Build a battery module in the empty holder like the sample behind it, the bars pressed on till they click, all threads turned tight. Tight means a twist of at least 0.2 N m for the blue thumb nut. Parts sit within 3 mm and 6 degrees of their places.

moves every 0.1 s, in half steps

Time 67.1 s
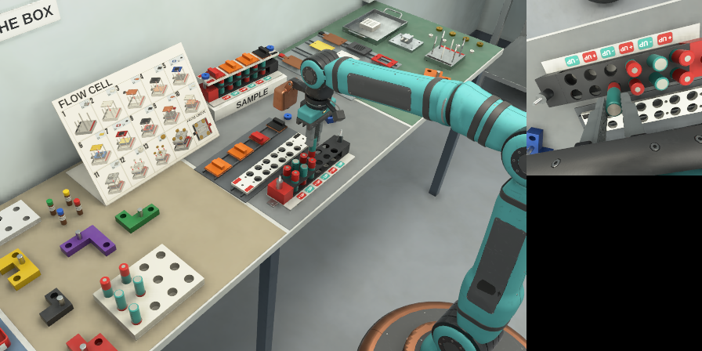C543 R544733538500600500433500425020

R500510498
R502514500
R502530500
R502544500
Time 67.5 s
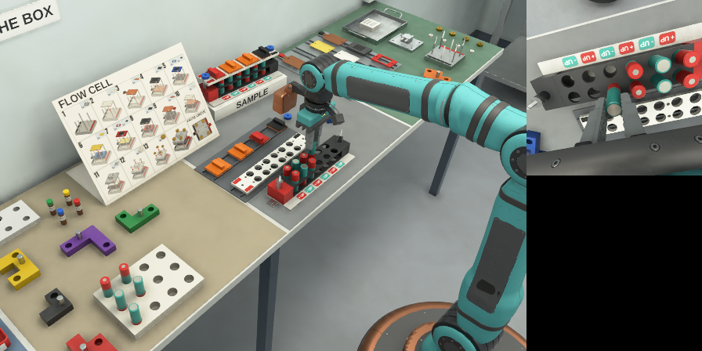C543 R543737538500600500433500425020

R501550498
R501542498
R501528498
hold
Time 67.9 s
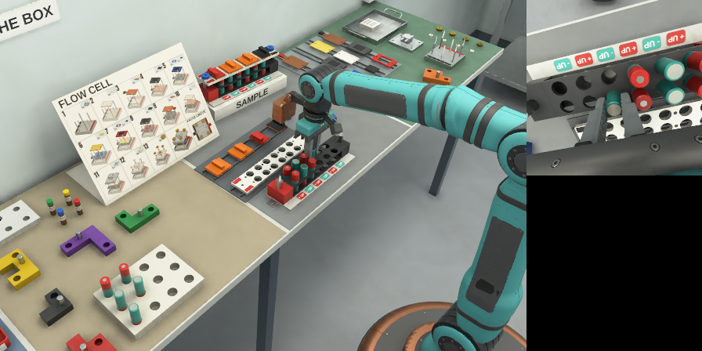C543 R543744538500600500433500425020

hold
hold
R502498500500500502510
R502498500500500500507
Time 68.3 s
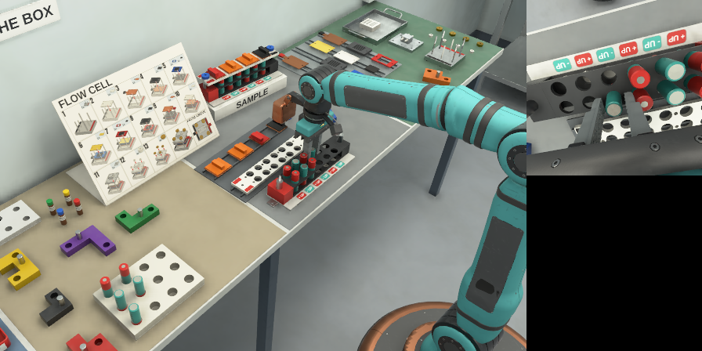C543 R543744538500600500433500425030

hold
R501498498500500500500
R501494498
R502472500
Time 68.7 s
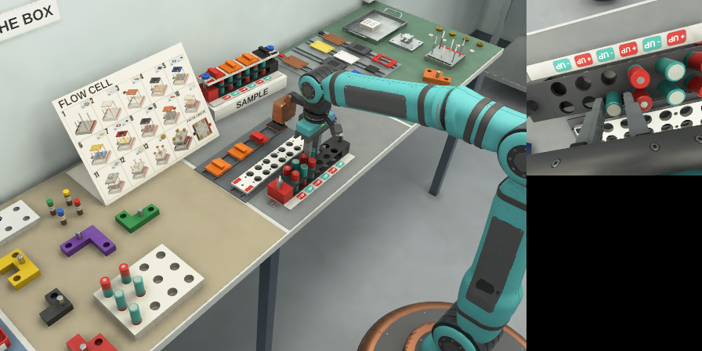C543 R543744538500600500433500425027

R499446496
R485422481
R465412457
R442424430
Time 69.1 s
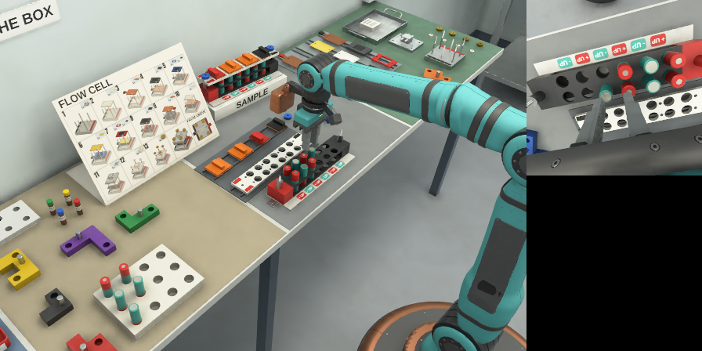C543 R541734536500600500433500426027

R422446410
R413470398
R408486393
R407494391
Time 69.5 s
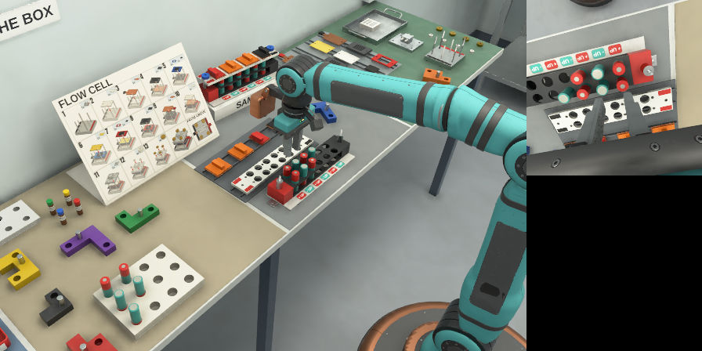C543 R526727519500600500433501425027

R405496390
R405498390
R405498390
R407500389
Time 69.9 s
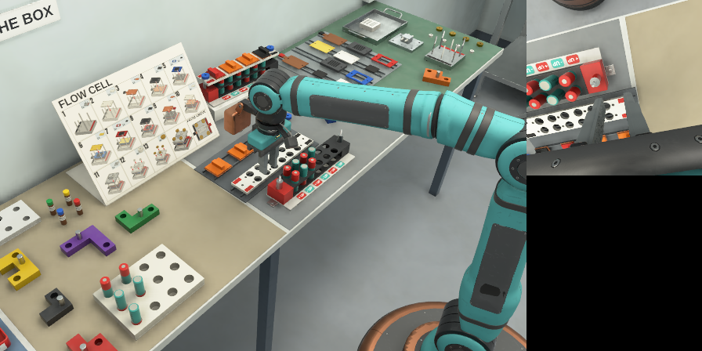C543 R510727501500600501433501425027

R407498389
R407498389
R405500391
R405498391
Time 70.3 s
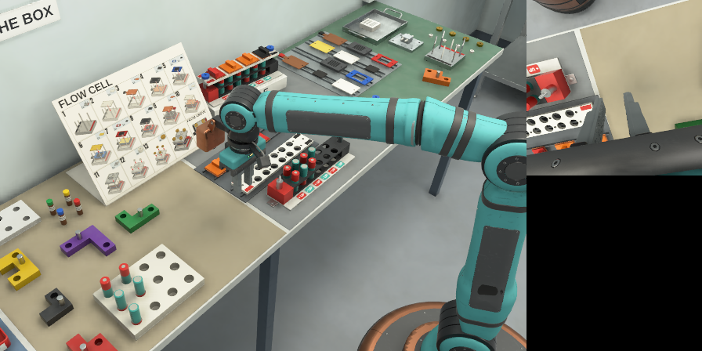C543 R494727483500600501433501425027

R405498391
R405498390
R407498389
R407498389
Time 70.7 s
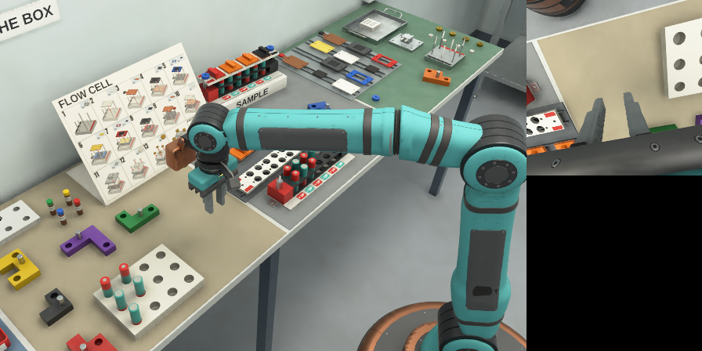C543 R478727466500600501433501425027

R407498391
R407498391
R407498391
R407498389
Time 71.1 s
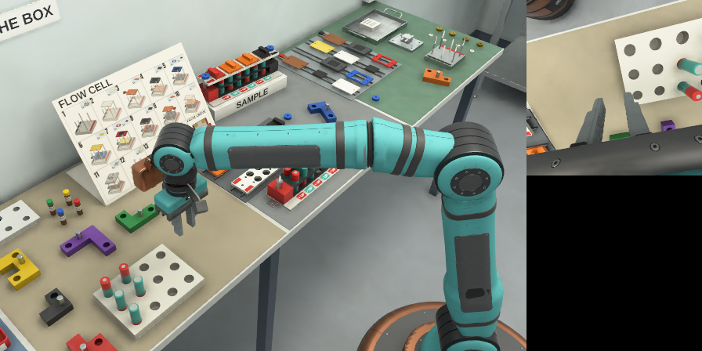C543 R463727448500600501433501425027

R407500391
R407504391
R413512396
R424522410
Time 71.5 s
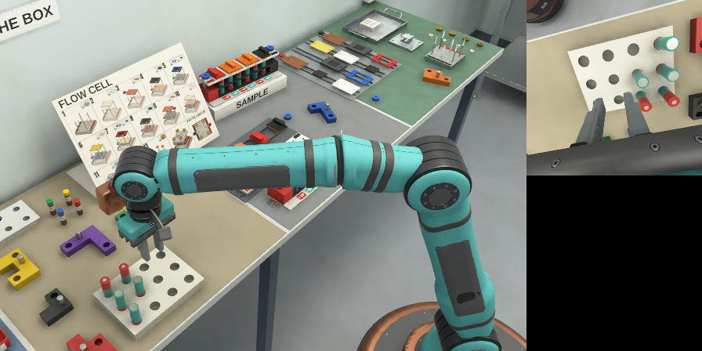C543 R447728431500600500433501425027

R442532430
R465530457
R484522477
hold
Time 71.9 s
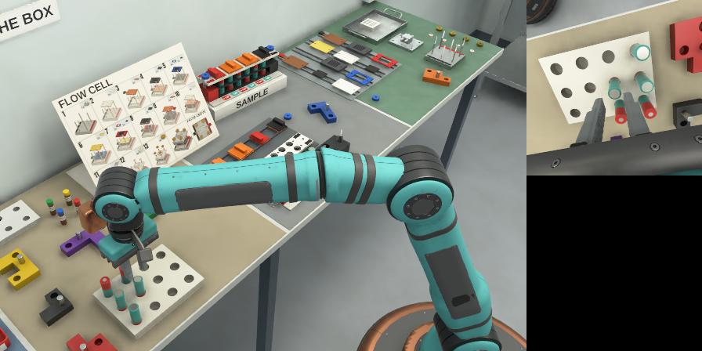C543 R441733424500600500433500425027

R501504498
hold
hold
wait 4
R504496501
